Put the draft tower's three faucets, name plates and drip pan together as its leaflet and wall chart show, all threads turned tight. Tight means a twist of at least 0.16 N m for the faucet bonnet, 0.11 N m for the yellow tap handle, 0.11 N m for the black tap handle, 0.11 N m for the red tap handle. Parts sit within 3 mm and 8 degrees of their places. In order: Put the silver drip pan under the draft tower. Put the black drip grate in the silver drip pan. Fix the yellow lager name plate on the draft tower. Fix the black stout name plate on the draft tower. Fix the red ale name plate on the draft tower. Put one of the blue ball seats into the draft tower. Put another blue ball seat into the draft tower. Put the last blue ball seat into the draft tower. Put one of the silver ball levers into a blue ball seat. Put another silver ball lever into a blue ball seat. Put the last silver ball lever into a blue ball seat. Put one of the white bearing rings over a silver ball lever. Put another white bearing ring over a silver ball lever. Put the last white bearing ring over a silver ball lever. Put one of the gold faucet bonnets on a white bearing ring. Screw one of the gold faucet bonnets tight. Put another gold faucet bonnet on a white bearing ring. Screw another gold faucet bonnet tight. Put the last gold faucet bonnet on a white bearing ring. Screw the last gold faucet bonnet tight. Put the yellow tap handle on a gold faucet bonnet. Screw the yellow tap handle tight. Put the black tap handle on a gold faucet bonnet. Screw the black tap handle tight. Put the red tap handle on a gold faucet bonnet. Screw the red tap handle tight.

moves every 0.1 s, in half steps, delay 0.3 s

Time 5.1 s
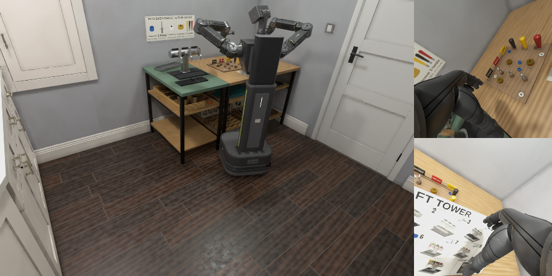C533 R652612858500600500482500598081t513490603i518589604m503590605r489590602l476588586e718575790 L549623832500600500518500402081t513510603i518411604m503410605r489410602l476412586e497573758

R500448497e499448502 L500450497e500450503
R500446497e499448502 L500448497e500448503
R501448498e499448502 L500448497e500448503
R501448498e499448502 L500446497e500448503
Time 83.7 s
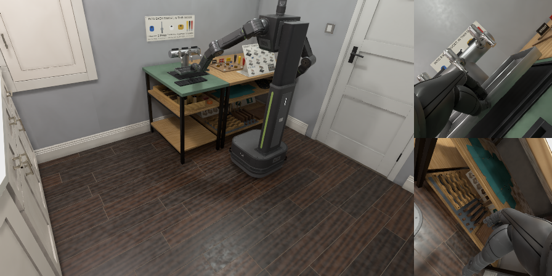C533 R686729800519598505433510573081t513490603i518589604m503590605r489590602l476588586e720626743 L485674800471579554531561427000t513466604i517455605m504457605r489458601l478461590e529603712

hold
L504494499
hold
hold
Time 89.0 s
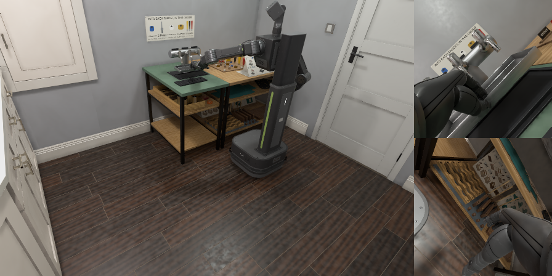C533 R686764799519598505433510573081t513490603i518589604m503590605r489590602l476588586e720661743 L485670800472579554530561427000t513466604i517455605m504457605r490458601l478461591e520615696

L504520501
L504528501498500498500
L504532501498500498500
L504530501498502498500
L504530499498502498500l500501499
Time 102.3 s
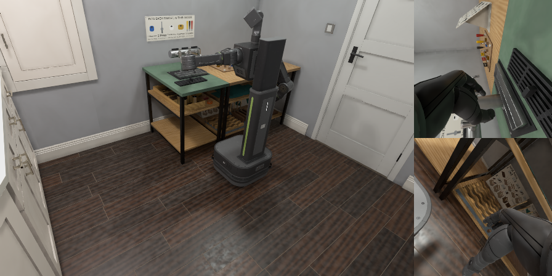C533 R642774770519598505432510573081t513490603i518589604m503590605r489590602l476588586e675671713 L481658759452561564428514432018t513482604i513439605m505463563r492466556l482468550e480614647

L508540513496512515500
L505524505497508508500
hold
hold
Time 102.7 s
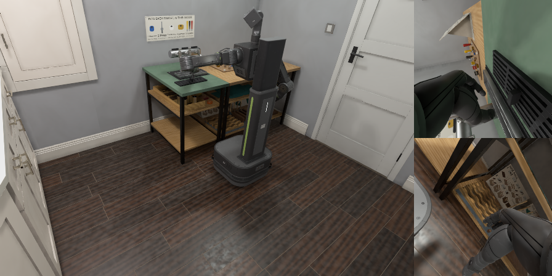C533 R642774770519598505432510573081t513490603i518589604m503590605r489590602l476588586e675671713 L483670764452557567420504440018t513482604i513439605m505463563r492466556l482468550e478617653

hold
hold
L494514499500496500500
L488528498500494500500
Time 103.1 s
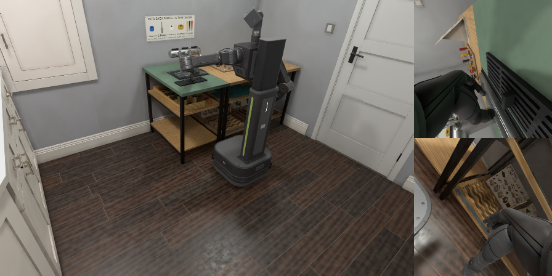C533 R642774770519598505432510573081t513490603i518589604m503590605r489590602l476588586e675671713 L483673765453556568418500443018t513482604i513439605m505463563r492466556l482468550e477618655

L486540498500494500500
L490542497
L494536499
L498528498
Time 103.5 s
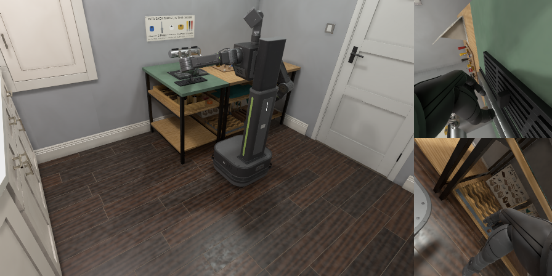C533 R642774770519598505432510573081t513490603i518589604m503590605r489590602l476588586e675671713 L482677765451556567419500441018t513482604i513439605m505463563r492466556l482468550e478621655

L500518500
L502510500
L502506500
hold
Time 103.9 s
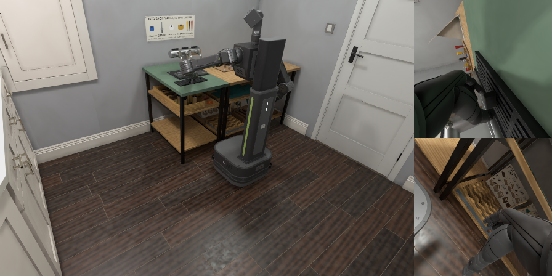C533 R642774770519598505432510573081t513490603i518589604m503590605r489590602l476588586e675671713 L481682765451556567420500440018t513482604i513439605m505463563r492466556l482468550e478624656

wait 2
Lt500495500i500505500
hold
Li500505500
Lt500496500i500505500
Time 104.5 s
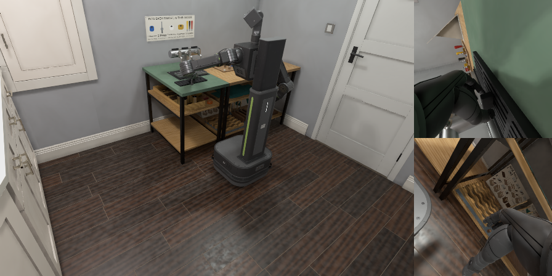C533 R642774770519598505432510573081t513490603i518589604m503590605r489590602l476588586e675671713 L481683765451556567420500440018t513482604i513439605m505463563r492466556l482468550e479625656

Li500505500
Lt500497500i500506500
Lt500497500i500506500
Lt500496500i501506500
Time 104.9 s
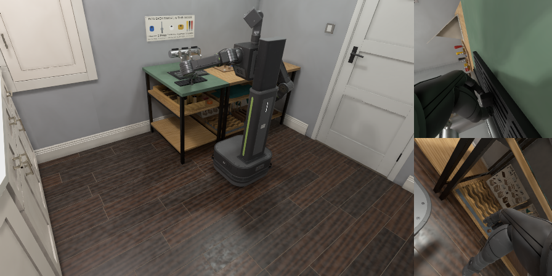C533 R642774770519598505432510573081t513490603i518589604m503590605r489590602l476588586e675671713 L481683765451556567420500440010t513477604i513445606m505463563r492466556l482468550e479625656

Lt500496500i500500499
Lt499500500i500501499
Lt501486495i503518493m500500498r500500498l501500499
Lt503472486i506532483m500500497l501500498
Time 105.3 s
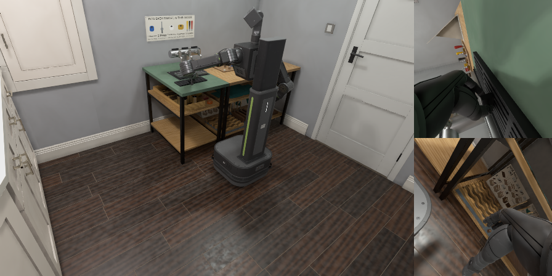C533 R642774770519598505432510573081t513490603i518589604m503590605r489590602l476588586e675671713 L481683765451556567420500440004t513473604i513451606m505463563r492466556l482468550e479625656

Lt506463477i509538473r500500497
Lm500500497l501500498
Li508537474r500500498l501500498
Lm500500497r500500498l501500498
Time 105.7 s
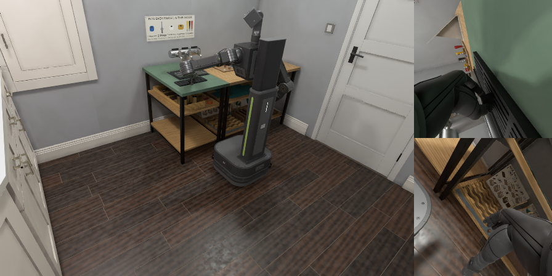C533 R642774770519598505432510573081t513490603i518589604m503590605r489590602l476588586e675671713 L481683765451556567420500440000t513471604i514453605m505463560r492466554l482467549e479625656

Lt506465478r500500498l500500498
hold
Li509538473m500500498r500500498l500500498
hold
hold
Lm500500498r500499498l500499499
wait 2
L502496500m500499498r499499499l500499499
L502492500
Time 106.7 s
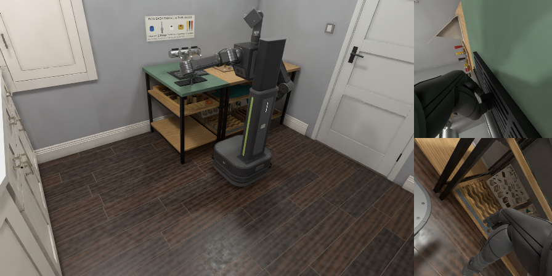C533 R642774770519598505432510573081t513490603i518589604m503590605r489590602l476588586e675671713 L481683765451556567420500440000t513470603i513453605m505463554r492466548l482467544e478625656

L502484500
L502474500
L502466500
L502458500t504466480i509539472r500499499l500499500
L502462498
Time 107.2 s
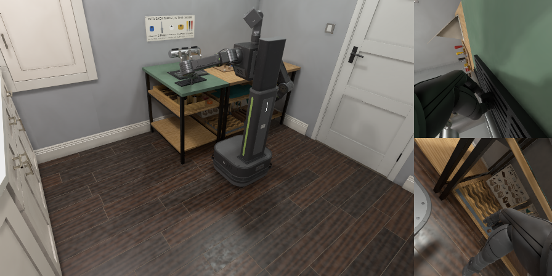C533 R642774770519598505432510573081t513490603i518589604m503590605r489590602l476588586e675671713 L481682765451556567420500440000t514470603i513452606m505462552r491465548l482466543e478625656

L502474498
hold
L502494500
hold
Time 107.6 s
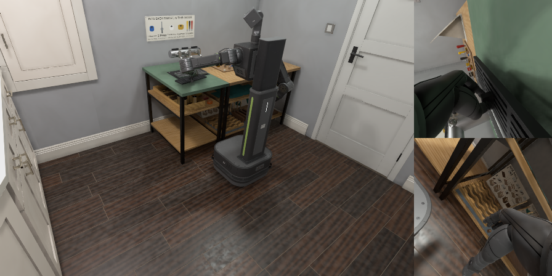C533 R642774770519598505432510573081t513490603i518589604m503590605r490590602l476588586e675671713 L481676765451556567420500440000t514470603i514452606m505462552r491464547l482465543e478621655

hold
hold
Le503512495
hold
Le507524491
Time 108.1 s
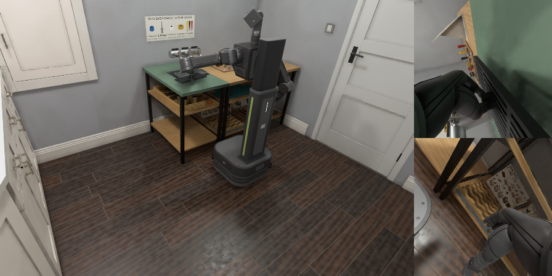C533 R642774770519598505432510573081t513490603i518589604m503590605r489590602l476588586e675671713 L481675765451556567420500440000t514470603i514452606m505462552r491464547l482465543e478620655

Le509528489
Le512538486
Le514540486
Le516544488
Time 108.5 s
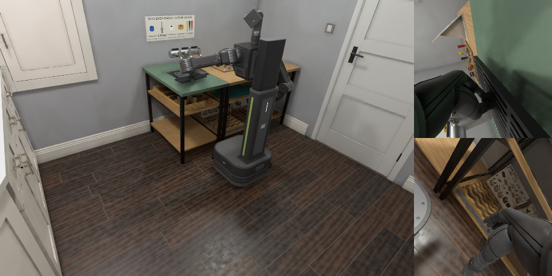C533 R642774770519598505432510573081t513490603i518589604m503590605r489590602l476588586e675671713 L481675765451556567420500440000t514470603i514452606m505462552r491464547l482465543e478622654

Le518548487
Le521552489
Le527560488
Le533570489
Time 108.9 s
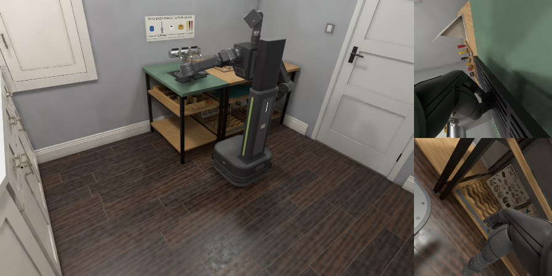C533 R642774770519598505432510573081t513490603i518589604m503590605r489590602l476588586e675671713 L481675765451556567420500440000t514470603i514452606m505462552r491464547l482465543e481630652

Le533568493
hold
hold
hold
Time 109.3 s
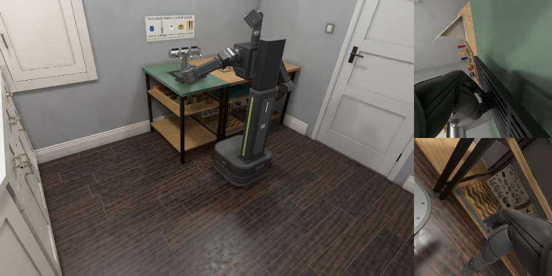C533 R642774770519598505432510573081t513490603i518589604m503590605r489590602l476588586e675671713 L481675765451556567419500441000t514470603i514452606m505462552r491464547l482465543e486641650

Lt503466480i509539471
hold
hold
L516494514500502502500
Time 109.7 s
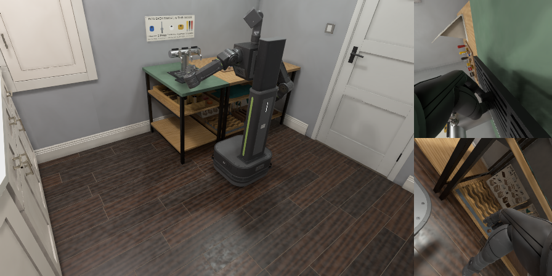C533 R642774770519598505432510573081t513490603i518589604m503590605r489590602l476588586e676671713 L481675765451556567420500440000t514470603i514452606m505462552r491464547l482465543e487643650

L530490530
L540488539503504504500
L540488539503506504500
L539488537
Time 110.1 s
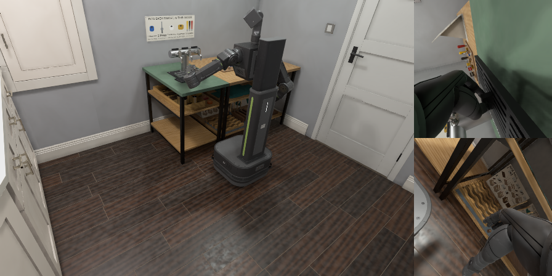C533 R642774770519598505432510573081t513490603i518589604m503590605r489590602l476588586e675671713 L481675765451556567420500441000t514470603i514452606m505462552r491464547l482465543e487644650

L539486537500506502500
L546484544501506504500
L551484549503508504500
L553484549503508504500
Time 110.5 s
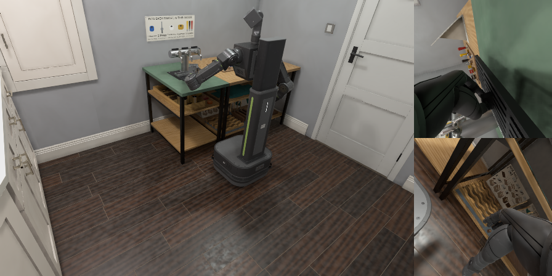C533 R642774770519598505432510573081t513490603i518589604m503590605r489590602l476588586e675671713 L487673772452554568418499443000t513470603i514452606m505462552r491464547l482465543e489650656

L543486549503506504500
L515492552503504504500e512524555
L486498558505502503500
L470502559505502503500
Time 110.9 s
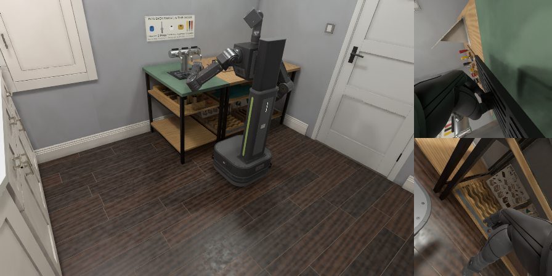C533 R642774770519598505432510573081t513490603i518589604m503590605r489590602l476588586e675671713 L495671780453553571416498446000t513470603i514452606m505462552r491464547l482465543e490655665

L465502555505500503500
L467502551505500503500
L466502547505500503500
L470502545505500503500
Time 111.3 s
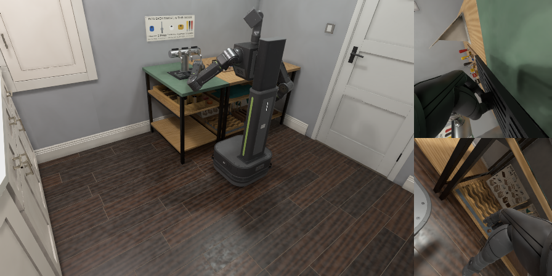C533 R642774770519598505432510573081t513490603i518589604m503590605r489590602l476588586e675671713 L494671791454551573415497448000t513470603i514452606m505462552r491464547l482465543e491658677

L469500541505500503500
L473500538505500503500
L473500538
L472500542506498501500
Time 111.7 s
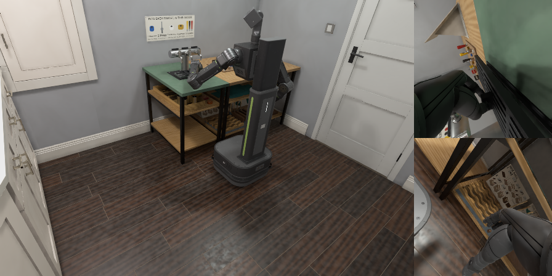C533 R642774770519598505432510573081t513490603i518589604m503590605r489590602l476588586e675671713 L489672799453549574415497448000t513470603i514452606m505462552r491464547l482465543e491657683

L470500547506498503500
L472500542506500503500
L476498534505500503500
L487498520
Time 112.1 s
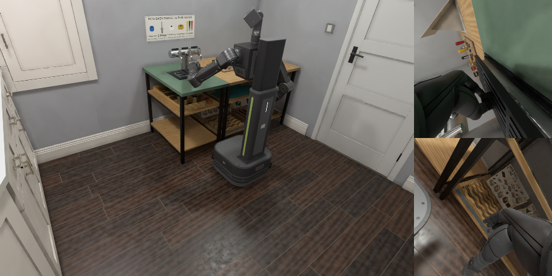C533 R642774770519598505432510573081t513490603i518589604m503590605r489590602l476588586e675671713 L484672806452546575415497448000t513470603i514452606m505462552r491464547l482465543e491656689

hold
hold
hold
hold
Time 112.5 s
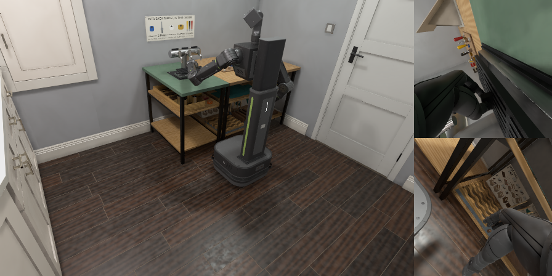C533 R642774770519598505432510573081t513490603i518589604m503590605r489590602l476588586e676671713 L480672813452543576415497447000t513470603i514452606m505462552r491464547l482465543e492655696

hold
L500496498
hold
hold
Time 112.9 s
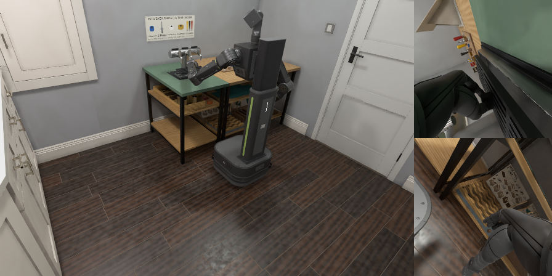C533 R642774770519598505432510573081t513490603i518589604m503590605r489590602l476588586e676671713 L480672813451543576415497447000t513470603i514452606m505462552r491464547l482465543e492655696

hold
L499502496507506493500
L497508494512510486500
L497512494512508486500
L497514496509504491500
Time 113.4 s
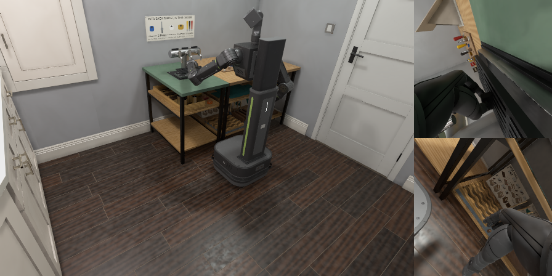C533 R642774770519598505432510573081t513490603i518589604m503590605r489590602l476588586e676671713 L479672813452543576415497447000t513470603i514452606m505462552r491464547l482465543e492655696

L499510492
L500504486
L501500480
L499498478
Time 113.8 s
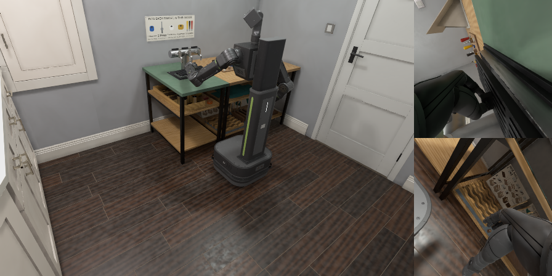C533 R642774770519598505432510573081t513490603i518589604m503590605r489590602l476588586e676671713 L479674812458542581413506451000t513470603i514452606m505462552r491464547l482465543e494657695

hold
L501498492
hold
hold
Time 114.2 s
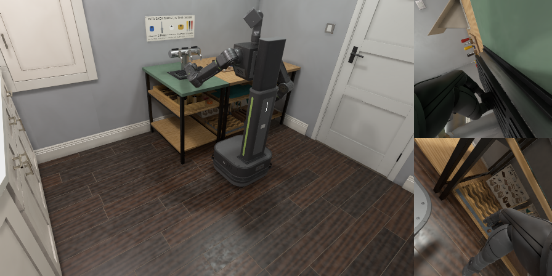C533 R642774770519598505432510573081t513490603i518589604m503590605r489590602l476588586e676671713 L479675809458541581413507451000t513470603i514452606m505462552r491464547l482465543e493658692

L502502500494500499500
L504506499488500500500
L504510501486500498500
L504512501486500500500
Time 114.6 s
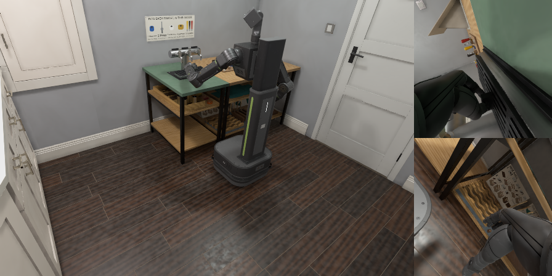C533 R642774770519598505432510573081t513490603i518589604m503590605r489590602l476588586e676671713 L479675809458541581413507451000t513470603i514452606m505462552r491464547l482465543e493658692

L502512502487500496500
L502510502487500496500
L502510502487500492500
L502508502489500491500
